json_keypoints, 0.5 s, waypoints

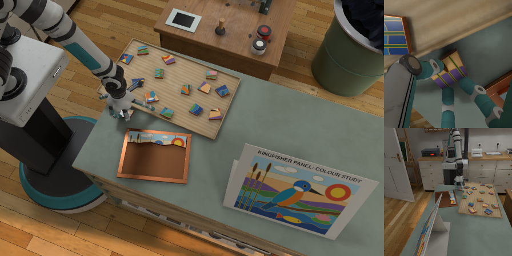R 419 140 26, 0 0 -100, 14 -99 0, 32, tips 0 -23 147, 112 -36 129, 14 20 148, -15 20 148, -112 -36 129. Base. Camera 847 -331 1113, -12 42 -90, 94 35 4
{"arm": {"points": [419.1, 139.9, 145.7, 415.3, 165.6, 25.7, 422.6, 114.0, 25.7], "thumb": [0.0, -22.9, 147.3], "index": [112.1, -36.0, 129.5], "middle": [13.9, 19.9, 147.9], "ring": [-14.5, 20.4, 148.3], "little": [-112.0, -36.1, 129.3]}, "base": [0.0, 0.0, 0.000]}

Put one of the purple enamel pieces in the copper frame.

{"arm": {"points": [435.1, 117.4, 177.0, 431.9, 135.5, 57.0, 438.1, 98.9, 57.0], "thumb": [0.0, -11.6, 141.7], "index": [112.0, -35.9, 129.5], "middle": [9.6, 10.2, 143.3], "ring": [-11.1, 9.3, 143.9]}, "base": [-0.1, 0.0, 0.000]}
